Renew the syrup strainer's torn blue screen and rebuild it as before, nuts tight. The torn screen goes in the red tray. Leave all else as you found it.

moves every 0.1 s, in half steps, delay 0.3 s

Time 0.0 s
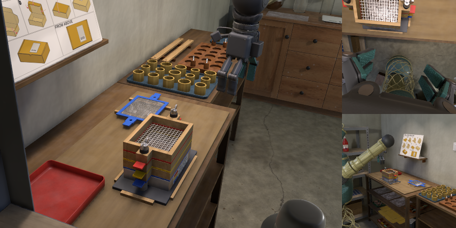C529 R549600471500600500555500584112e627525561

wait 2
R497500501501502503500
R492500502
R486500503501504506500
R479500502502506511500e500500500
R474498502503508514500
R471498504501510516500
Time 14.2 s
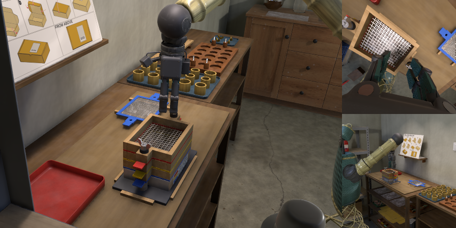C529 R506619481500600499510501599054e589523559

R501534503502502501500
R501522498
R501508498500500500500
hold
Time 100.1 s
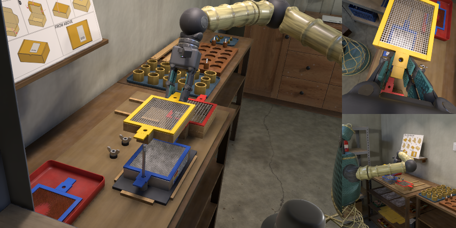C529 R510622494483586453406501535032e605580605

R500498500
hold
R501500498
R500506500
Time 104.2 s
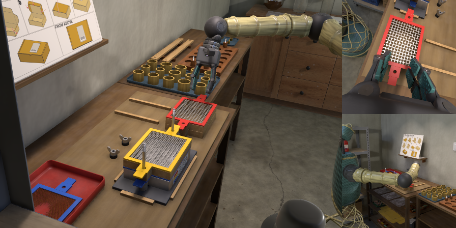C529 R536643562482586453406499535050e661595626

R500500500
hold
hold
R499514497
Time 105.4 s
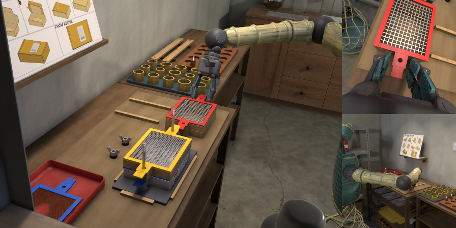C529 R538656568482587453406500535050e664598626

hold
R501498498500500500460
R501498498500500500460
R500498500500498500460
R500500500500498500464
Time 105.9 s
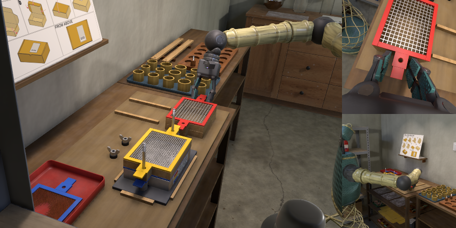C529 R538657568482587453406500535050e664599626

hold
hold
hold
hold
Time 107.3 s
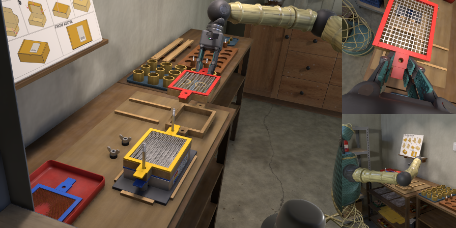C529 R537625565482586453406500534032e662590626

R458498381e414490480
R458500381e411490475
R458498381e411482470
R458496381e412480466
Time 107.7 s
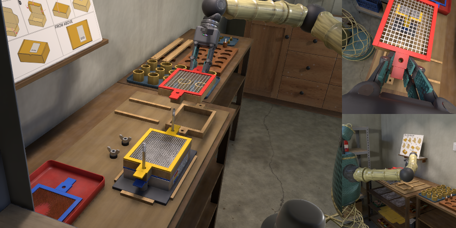C529 R529620545483586453406500535032e647586623

R458496381e408484461
R459498387e410486458
R465504406e427490462
R475508427e446498470
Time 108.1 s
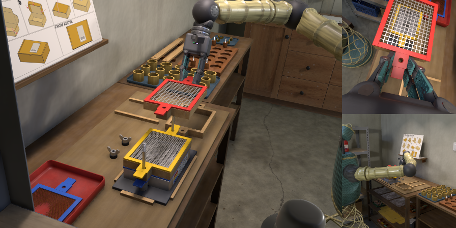C529 R520619519483586453406500535032e626582616

R484508450e463502479
R489510470
R493508485497502501500
hold
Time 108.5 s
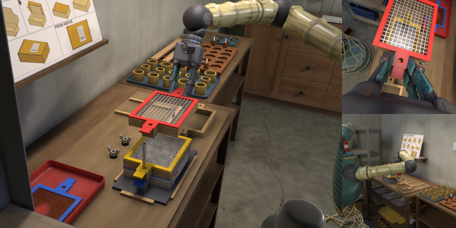C529 R512620498483586453406501535032e609579608

hold
hold
R500502500499500502500
R500506500
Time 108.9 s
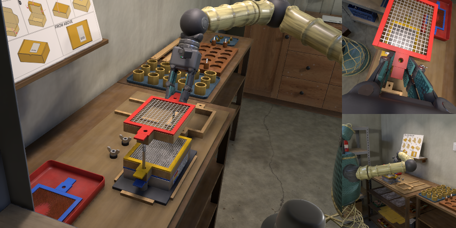C529 R510622493483586452406501535032e606579606

R500512500
R500520500
R500530500
R500540500e497522501
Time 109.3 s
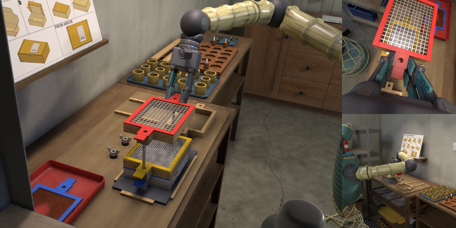C529 R510623494482586452406500535032e606579606

R501556498e494528498
R501566498e498534503
R501556498e496528499
R501540498e499522502
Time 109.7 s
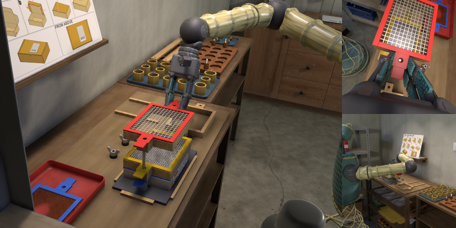C529 R510630494482586452406500535032e606582606

R501520498
hold
hold
hold
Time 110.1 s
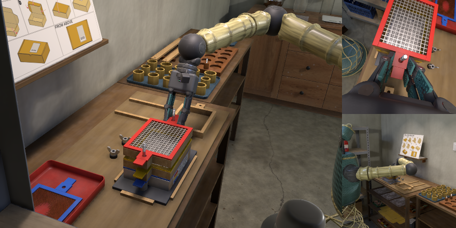C529 R510642493482586452406500535032e605588606

R500498500502500501518
hold
hold
hold
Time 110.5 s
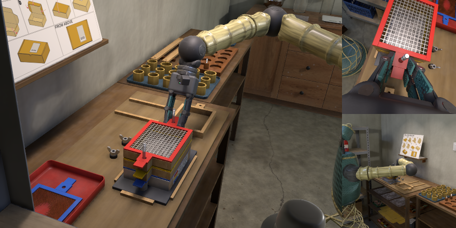C529 R510643493482586452407500535032e605588606

R503490507
R509470523
R517466546501498498500e537490521
R528482573e559506534
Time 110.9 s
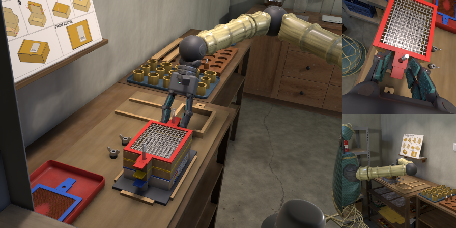C529 R510643494482586453407499536050e605588606

R533502596e580514543
R540514608e592522546
R542522612500500500500e597522543
R541524613e600518538
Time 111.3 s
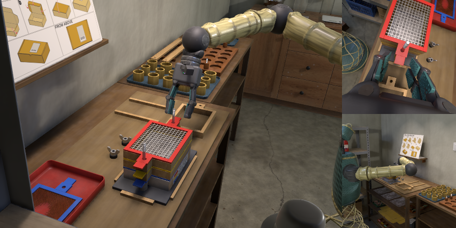C529 R514638503482587453406500535050e613587611

R543522614e593524530
R540518615e591520526
R539522612e586514520
R540526608e584512516
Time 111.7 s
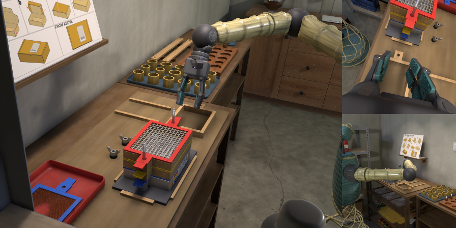C529 R523642528482586453406500535050e635591620

R535526597e570514512
R529528578
R521528558
R514522536
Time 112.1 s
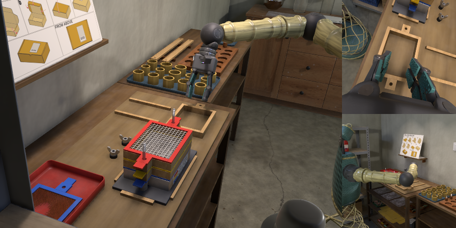C529 R532647554482586453406499535050e655595625

R506514519
R503506507
hold
hold
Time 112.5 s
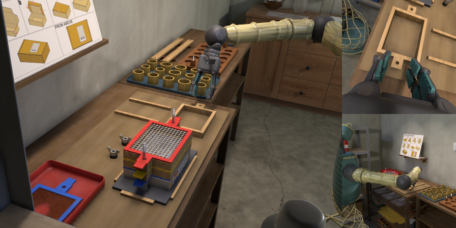C529 R538653568482586453406500535050e664597626

R499518494
R497538493
R497542493
R499532494
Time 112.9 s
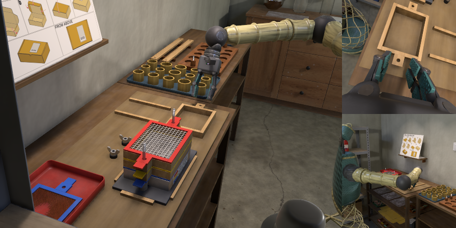C529 R538654569482587453406500535050e665597626

R501516496500502500500
hold
hold
R500500500500500500460
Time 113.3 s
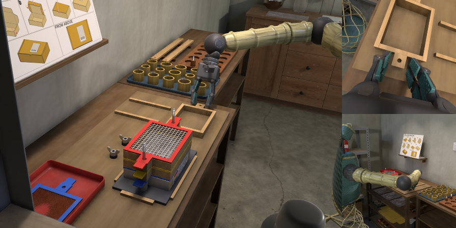C529 R538662568482587453406500535050e663599626

R500500500500500500460
R499500497500500500460
R499498497500500500466
hold
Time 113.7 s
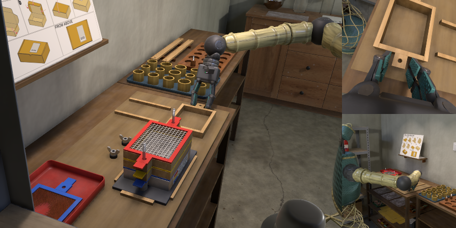C529 R538662567482586453407500536049e663599626

hold
R500464500e504498501
R500426500e503488499
R501394498e503476499
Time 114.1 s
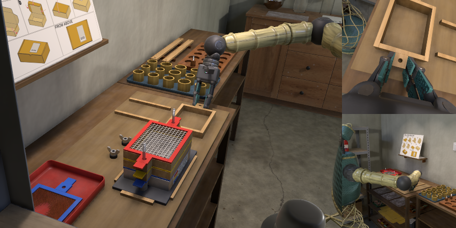C529 R538662567482587453407500536032e663599626

R501376496e503468499
R498368496497498501500e498466499
R495378489e489466498
R486404464e473472496
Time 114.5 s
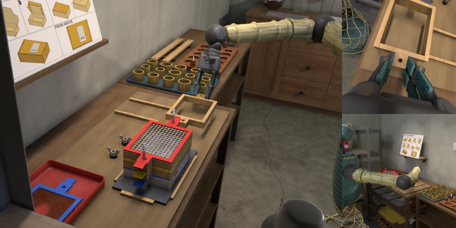C529 R538649567482587453407500536032e664596626

R476436433
R464466405
R456488384497500501500
R454498376e412488480
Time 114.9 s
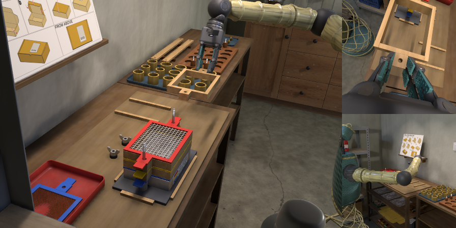C529 R537623564482586453406500535032e661589626

R457498376e409492476
R455498374e407482470
R454498373e401482464
R456496377e404484460
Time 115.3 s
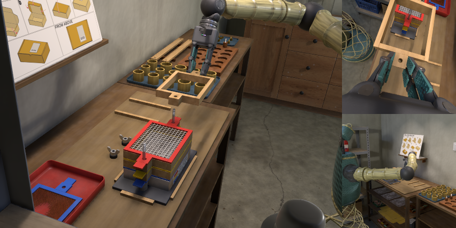C529 R528619540483586452406501535032e644584622

R457500383e407482455
R464504400e422486458
R471506419e437494464
R480510448e460502477
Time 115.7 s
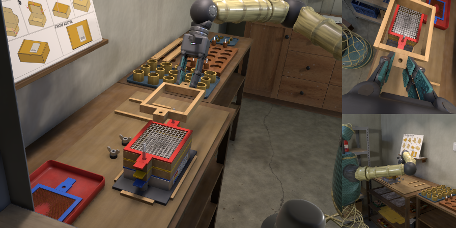C529 R517618513483586453406501535032e622580614

R487512467
R493508485
hold
hold
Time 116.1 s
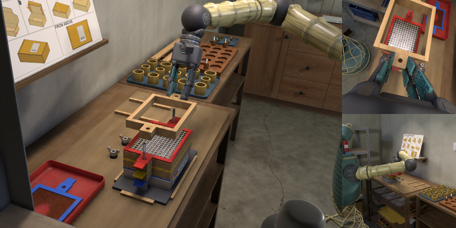C529 R511620495483586452406501535032e607577606

hold
hold
R500504500
R502508501499502502500
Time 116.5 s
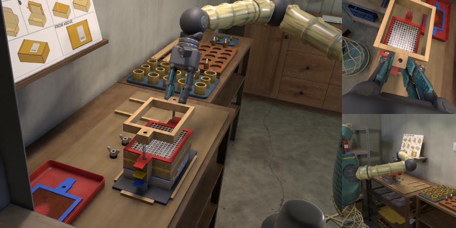C529 R510621493482586452406500535032e606578605

R502512501
R503514499500500500500
R501516498
R499520497
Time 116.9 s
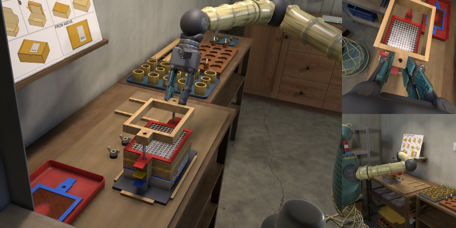C529 R510623494482586452407500536032e606578606

R501534498e497518501
R500546500e499528504
R500540500e497522501
R501526498e501514503
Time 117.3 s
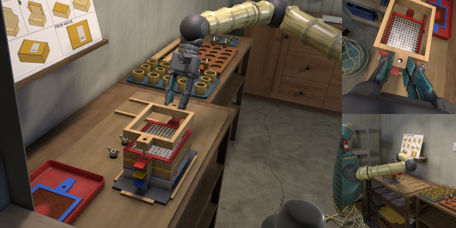C529 R510627493482586453407500536032e606579606

R501510498
hold
R500500500500500500500
hold
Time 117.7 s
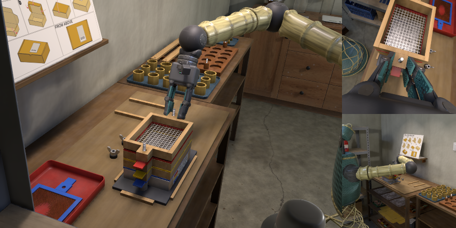C529 R510635493482586452407500536032e605583606

R501500498500500500522
hold
hold
hold
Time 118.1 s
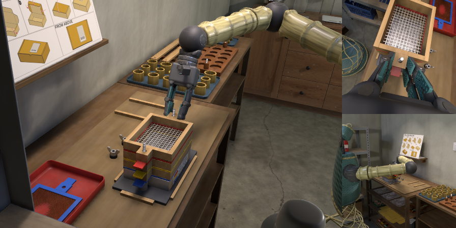C529 R510635494482586453407500536032e605583606

R502494501
R505474513
R506452526503500499500
R496446524507500497500e506474499
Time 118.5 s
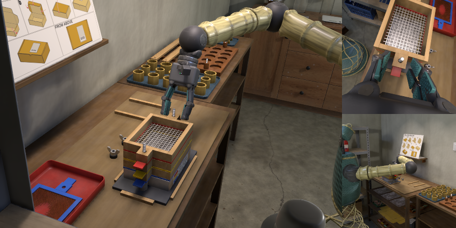C529 R510635494482586453407500536054e605583606

R474456509511500495500
R436478483520502492500
R406492460527504489500e392456411
R394502446531504487500e376472390
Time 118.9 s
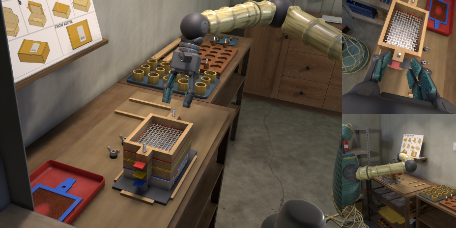C529 R510625498483588455407500536054e608579607

R391504447532506488500e379468376
R394508449532506488500e391464366
R399512450531504490500e402474364
R411526456527504492500e418488376
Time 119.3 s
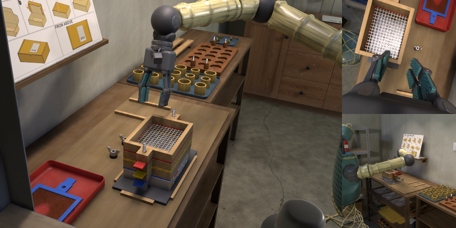C529 R490624490491596474407502538054e587571590

R431546467521504495500e437506401
R454566478514502497500e456526433
R472582488510502500500e471536461
R487592494e481540482
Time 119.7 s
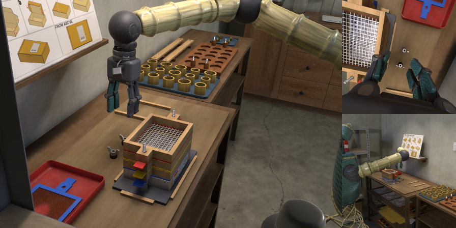C529 R469628480499600494409502541054e566566562

R497592498502500501500e488544496
R500574500e493538503
R500550500e496526502
R501524498e499512502
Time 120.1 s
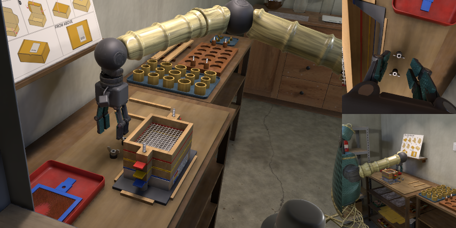C529 R464646478501600500409501542054e558573552

hold
hold
R500500500
hold
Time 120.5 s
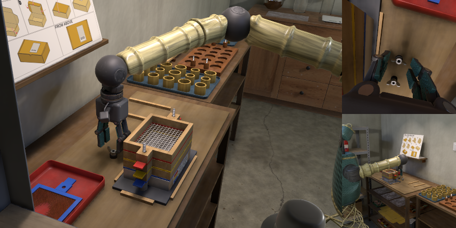C529 R464655478500600500409500542054e557579552

R500500500
R500500500
hold
R500500500
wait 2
R500522500
R500544500500498500500
R501546498e494528498
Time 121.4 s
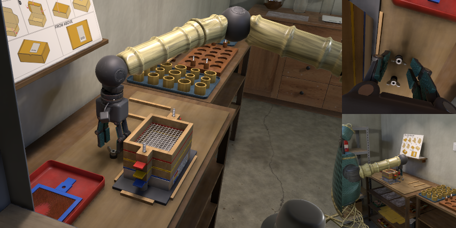C529 R464656478500600500409500542054e557580552

R501532498
R500516500
hold
hold
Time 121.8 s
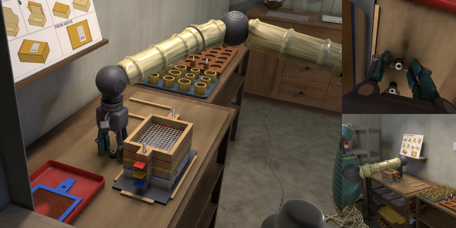C529 R464664478500600500409500541054e557583551

R501500498
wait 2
R500500500500500500460
R500500500500500500460
R500500500500500500460
